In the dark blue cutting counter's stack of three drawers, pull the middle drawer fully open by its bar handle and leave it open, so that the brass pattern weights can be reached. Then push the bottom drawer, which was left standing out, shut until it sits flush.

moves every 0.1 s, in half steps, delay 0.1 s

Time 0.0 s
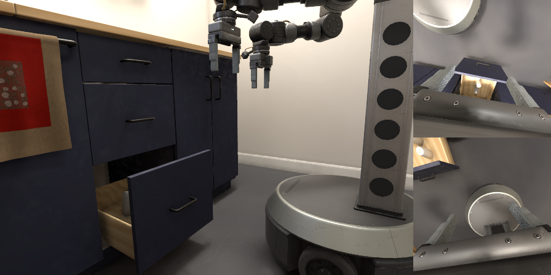C510 R552497505500600500559500581110e626435526 L511485439500600500441500419110e586435420

hold
E490490
E464466
E433436
E411414
E408411
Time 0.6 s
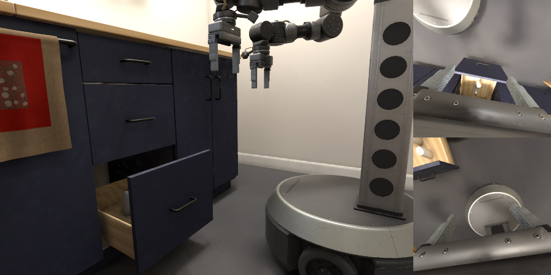C510 R552496505500600500559500581110e626435526 L511485439500600500441500419110e586435420

E428431
hold
hold
hold
hold
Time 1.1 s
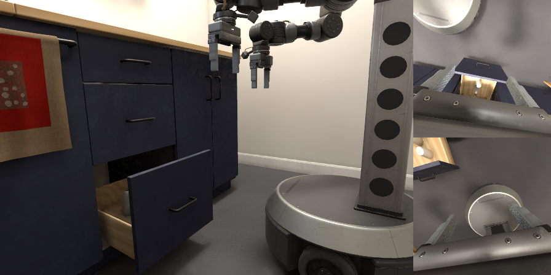C510 R552496505500600500559500581110e626435526 L511485439500600500441500419110e586435420

hold
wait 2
R501500510502500500500 L487502511500506504460
R501500520504500500500 L469506522501514510460
R502502530504500500500 L454510533501522514460
R504502534506500500500 L446512539499528516460
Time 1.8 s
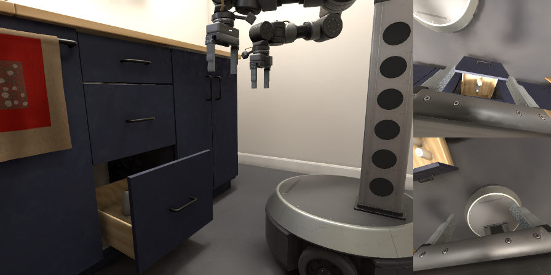C510 R552496507500600502559499581110e626435527 L508485441497600500437498422103e584436420

R504500542508502500500 L442512543499532518460
R505500548508502500500 L441510546499534520466
R503498552508500500500 L443510545499532520500
R505498556510500499500 L445508545497532520500
R503498558512502501500 L448510543497534520500
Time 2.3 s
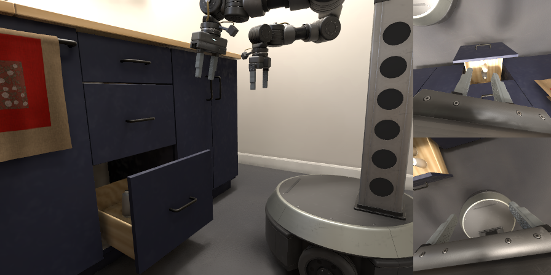C510 R553497518500600508560493580110e628435533 L493488452481598502419485443041e573437416

R505496558512502499500 L448510543497534520500
R505494558510500499500 L452510541497532520500
R505494558510500499500 L454508539495532520500
R505494558510502501500 L458508534493534518500
R505492558512502499500 L458508533493534518500
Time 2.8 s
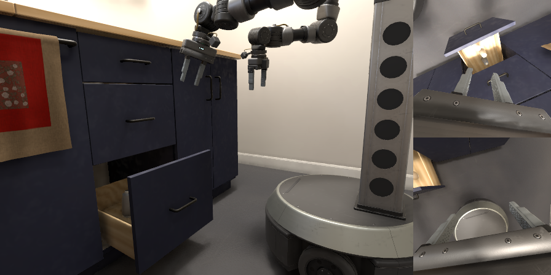C510 R554495533500598518560486578110e629435542 L480491463465593506410468470041e558435409

R505490558512502499500 L460510530493532518500
R505488558510502499500 L461510526493532518500
R507488556510502499500 L463510522493532518500
R507488556510500501500 L465510520491532519500
R505488554510500501500 L465510516491532519500
